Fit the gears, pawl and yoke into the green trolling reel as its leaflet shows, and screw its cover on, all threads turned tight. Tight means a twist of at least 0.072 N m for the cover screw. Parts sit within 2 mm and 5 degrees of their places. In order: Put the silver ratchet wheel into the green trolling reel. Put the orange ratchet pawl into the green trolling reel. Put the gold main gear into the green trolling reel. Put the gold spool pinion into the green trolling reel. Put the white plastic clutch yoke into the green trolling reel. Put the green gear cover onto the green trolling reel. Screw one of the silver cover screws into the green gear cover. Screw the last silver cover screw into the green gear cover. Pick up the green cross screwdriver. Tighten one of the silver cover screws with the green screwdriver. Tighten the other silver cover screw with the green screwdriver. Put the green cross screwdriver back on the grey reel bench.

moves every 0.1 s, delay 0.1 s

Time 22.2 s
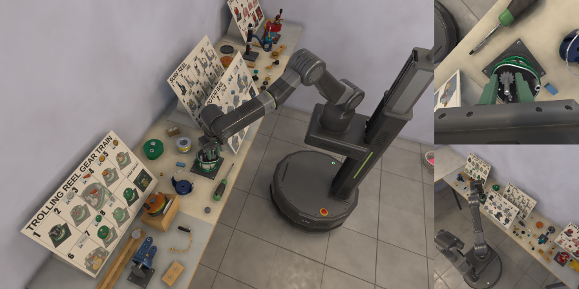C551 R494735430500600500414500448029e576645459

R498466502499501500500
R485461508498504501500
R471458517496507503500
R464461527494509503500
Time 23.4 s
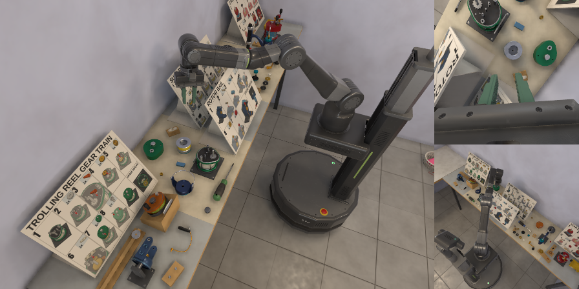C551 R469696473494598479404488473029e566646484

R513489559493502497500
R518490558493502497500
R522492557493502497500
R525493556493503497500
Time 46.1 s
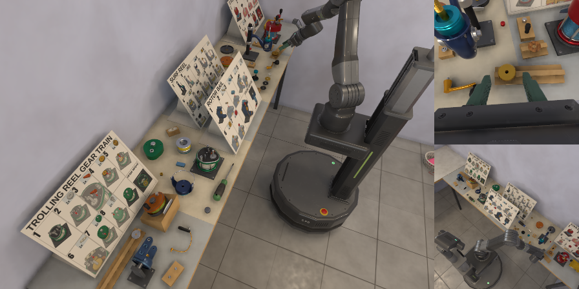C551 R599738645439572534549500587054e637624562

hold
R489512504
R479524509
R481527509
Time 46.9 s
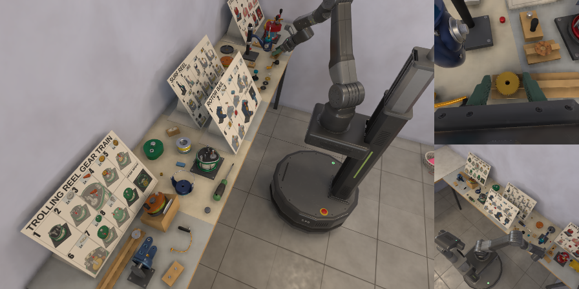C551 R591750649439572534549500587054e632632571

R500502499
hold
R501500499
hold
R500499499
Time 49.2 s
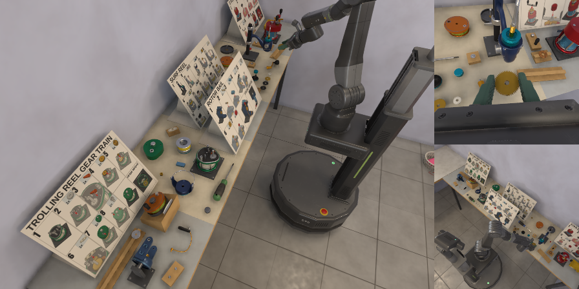C551 R591721619446564555558482579040e638610530

R463470459508498506500
R462471459507498506500
R462471459506498506500
R462472459505498506500
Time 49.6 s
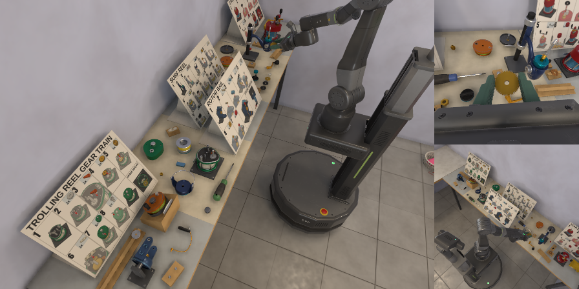C551 R572707599439551561559477578040e643606509

R463473458503497506500
R463473458501496505500
R464476458500496504500
R469481463499496503500
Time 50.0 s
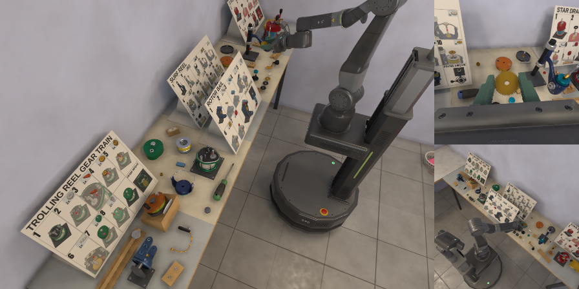C551 R558696583434544561558477578040e648605502

R475485469499496502500
R478487473498496500500
R474486468497495499500
R468484460496494499500
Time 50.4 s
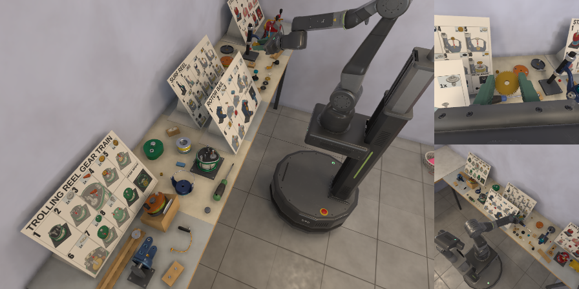C551 R544688566430543557554480582040e652605499

R463483454495493499500
R462485452495492498500
R472491464497494498500
R487496484499497499500
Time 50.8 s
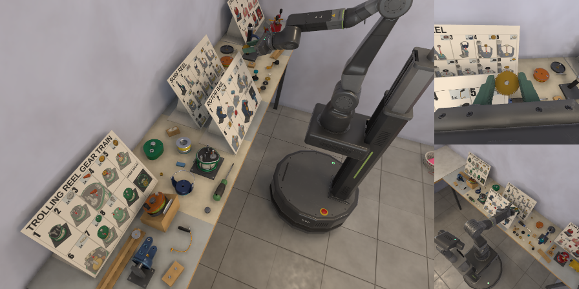C551 R531682549427549548546484587040e651605501

R497499497
hold
hold
hold
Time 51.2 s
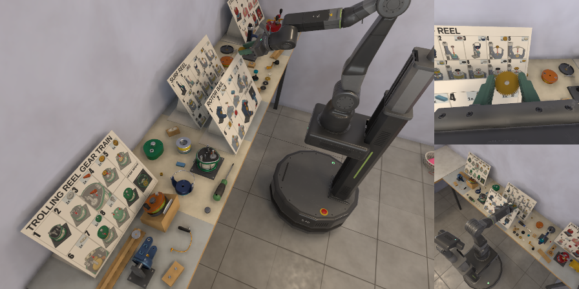C551 R527681545426550545544484588040e650605501

hold
R500500501
R500500502
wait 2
R498499496
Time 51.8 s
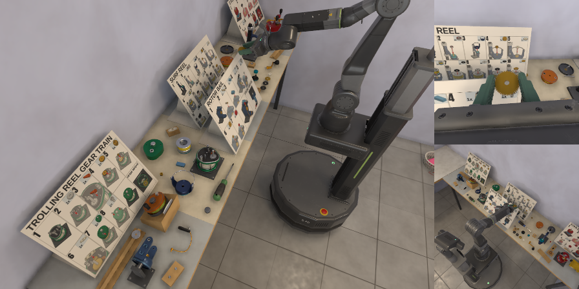C551 R527682545426550545544484588040e650605501

R485495478498497498500
R471490460496494496500
R465489451497493495500
R464491449497492495500
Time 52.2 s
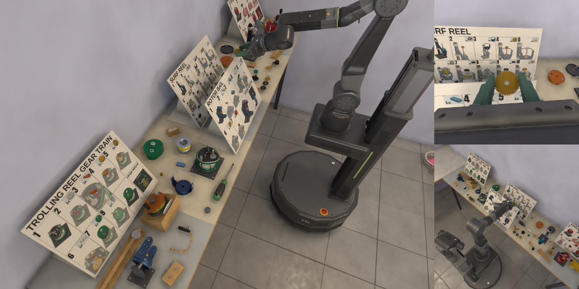C551 R520679537426553541540486591040e646605502

R465492448497492495500
R466493448498493495500
R467494448499493496500
R468495448499493497500
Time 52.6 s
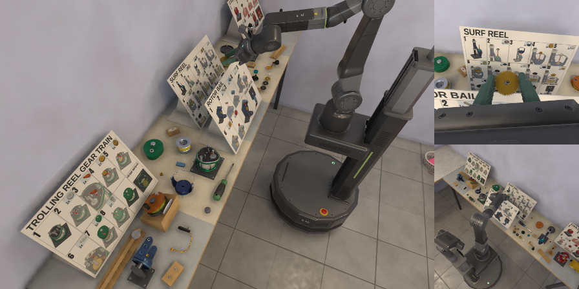C551 R504676514427561531529486595040e634606503

R470496447499494498500
R471498446499494498500
R473501446499493499500
R475504446499493499500
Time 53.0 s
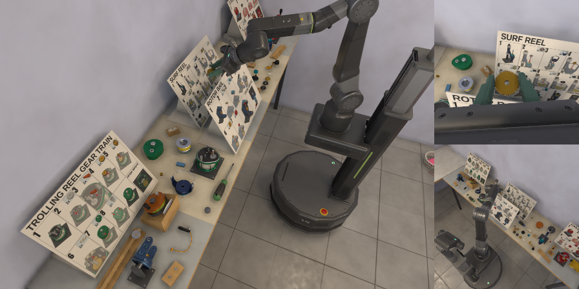C551 R490675490427564523519486597040e619609499

R478508445498494499500
R482513444498495500500
R488520445498495500500
R494527448497496500500
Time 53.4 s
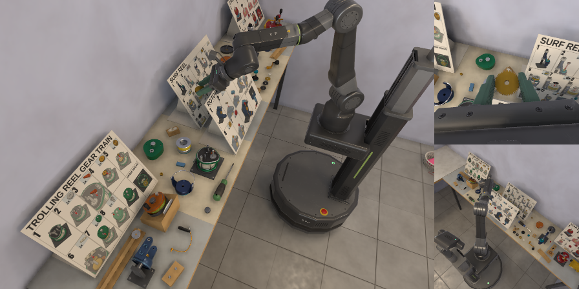C551 R479679465427566516510488599040e605615491

R502534453496497499500
R511539457496498499500
R518543464496500498500
R523545470496501498500
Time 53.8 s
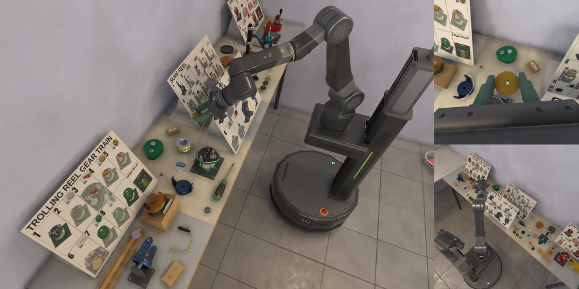C551 R479697441427568509505493600040e596621480

R525544477496500498500
R525541482496500497500
R520534489497501497500
R514527495
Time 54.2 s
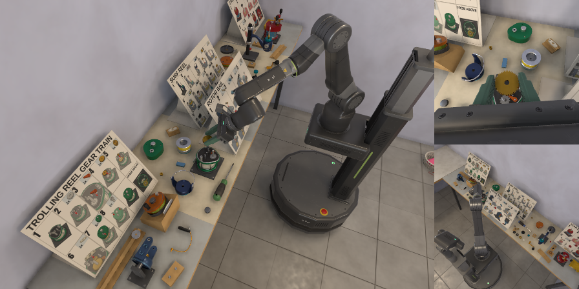C551 R488714432429571505506498600040e595623475

R508515498499500499500
R504504500
R502499501
hold
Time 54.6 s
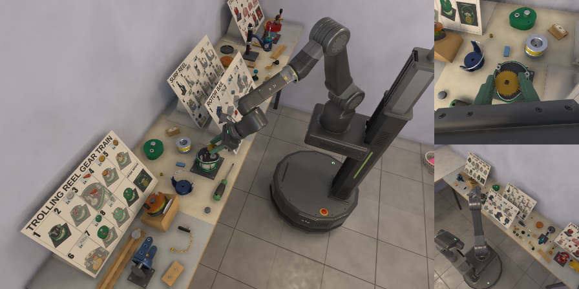C551 R492722430431572505507500600040e594625473

hold
hold
R501498501
hold
R502498501
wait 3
R501500499
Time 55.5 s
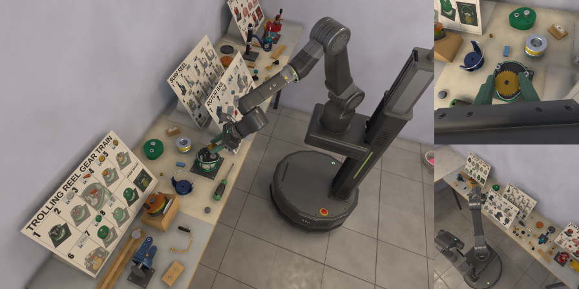C551 R492722430431572505507500600040e594624473

R500502499
R500503500
R501503500
R502503500
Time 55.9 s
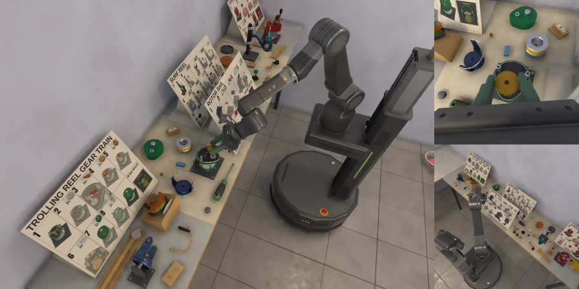C551 R492723430431572505507500600040e593625473

R501503501
R501504501
R501504501
R501507500
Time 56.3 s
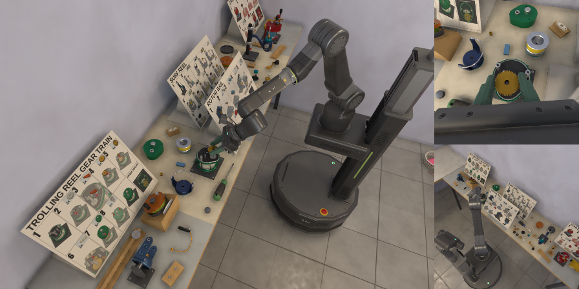C551 R492725430431572505507500600040e593626472

R501509500
R501512501
R501513501
R501512500
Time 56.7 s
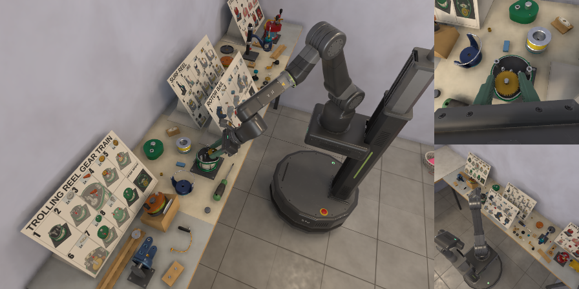C551 R492730430431572505507500600040e591627471

R501509500
R501506501
R501503501
R501501500
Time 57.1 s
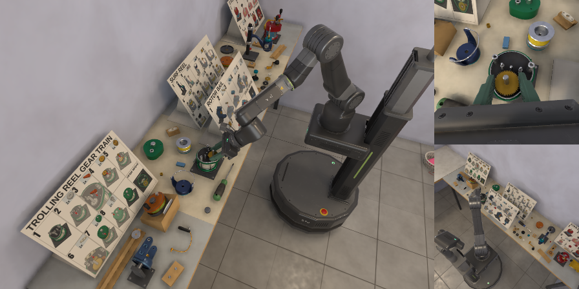C551 R492735430431572505507500600040e589629470

R501500500
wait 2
R501500500500500500510
R501500500500500500507
hold
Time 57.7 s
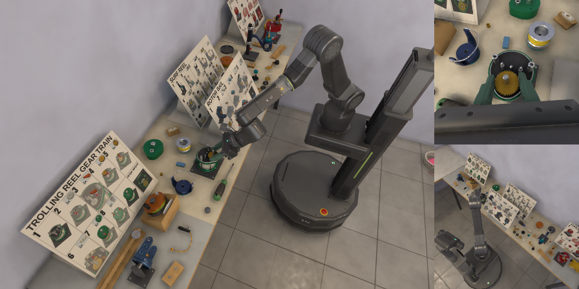C551 R492735430431572505507500600040e589629470

hold
hold
hold
R502495501
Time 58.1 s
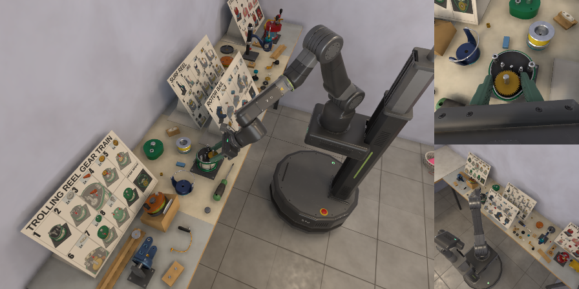C551 R492735430431572505507500600047e589629469

R506486501
R510477500
R512471500
R506464502500499502500
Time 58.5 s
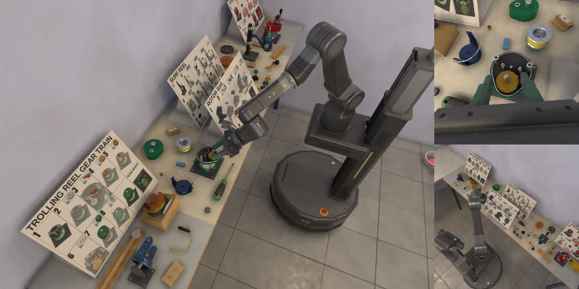C551 R494729430431572505507500600047e592626471

R495454506502497506500
R484447512503495509500
R475447518504495511500
R472450525505495512500
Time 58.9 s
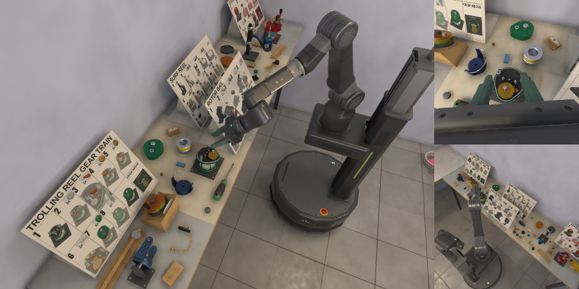C551 R492710432425566503502497600047e600620477

R472453531505495513500
R476458539505496513500
R482465546504498513500
R488474552503498511500
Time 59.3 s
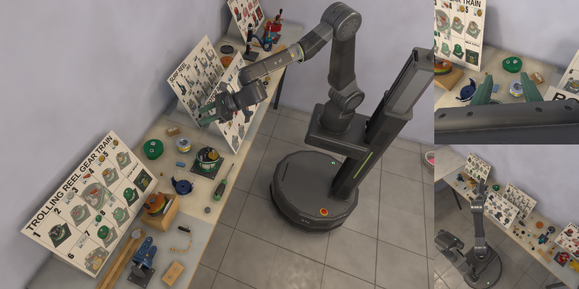C551 R480690446414551502496489599047e604616485

R494482557501499510500
R499489560500499509500
R503494560499499508500
R506496560498499506500
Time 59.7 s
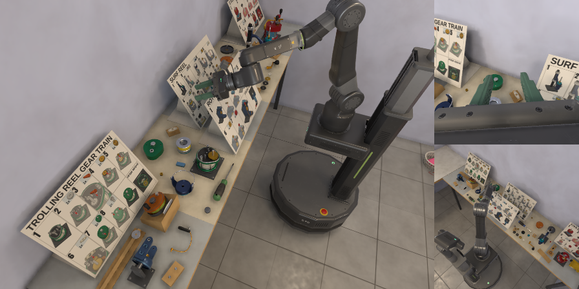C551 R477682471407537501496486599047e610613494

R508497560498499505500
R507497551498499505500e509497511
R505498534e506498503
R504496523e504498502
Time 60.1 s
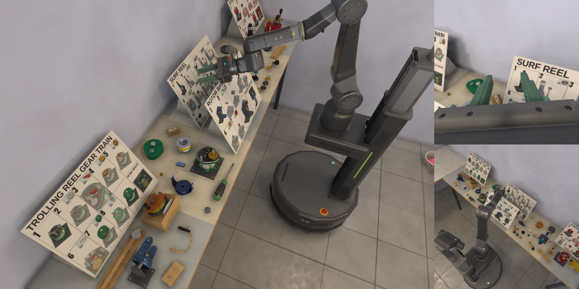C551 R480681497404528498494489599047e615611502

R504497521500500500500
R503499521500499500500
R503499520
R505499531499499500500
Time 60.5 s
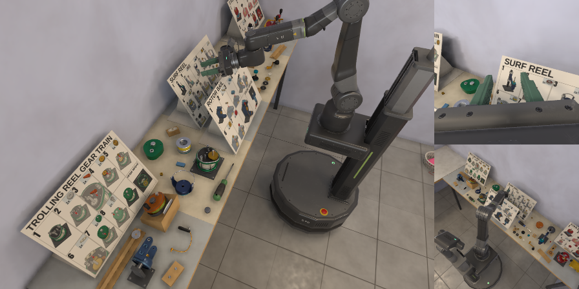C551 R481680506404528497493489599047e616610504

R508500548499498498500
R511502558499497496500
R511504559500497494500
R511508558500497492500
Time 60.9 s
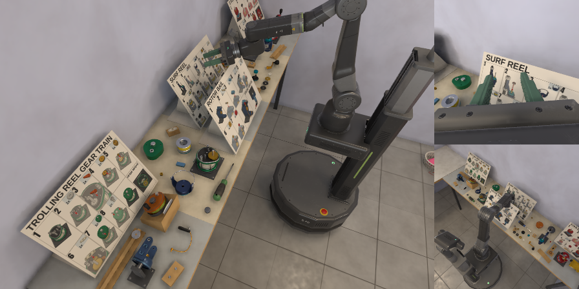C551 R485681528406532492489491599047e616611511

R512511557500497490500
R513513557499496490500
R513515556499495490500
R514518555498494490500
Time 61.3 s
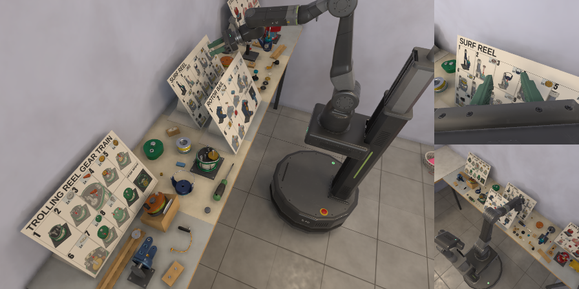C551 R490685551411544487483494598047e613612518

R515520553498493491500
R516523551498493493500
R517526548498492495500
R517531546499493496500
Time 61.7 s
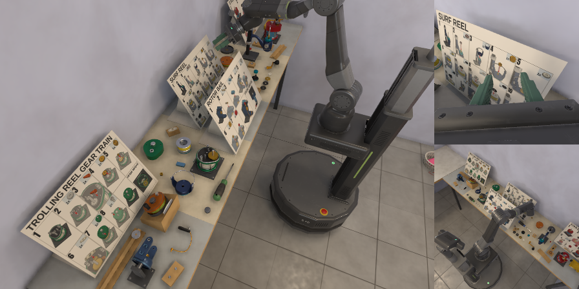C551 R497695575420555476472500596047e606619532

R516537543500495496500
R514543537501498496500
R513548532502500495500
R510549525503502495500
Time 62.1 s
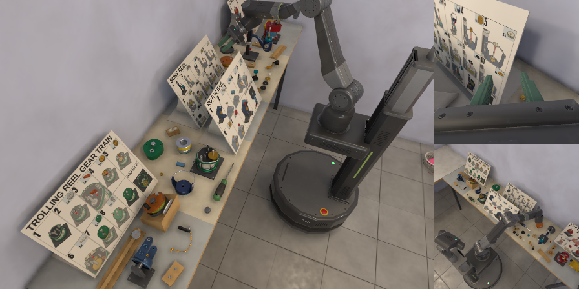C551 R504712594426560470464503593047e600629549

R506549520504503495500
R501542512504503495500
R496533505503503497500
R496519500502502498500
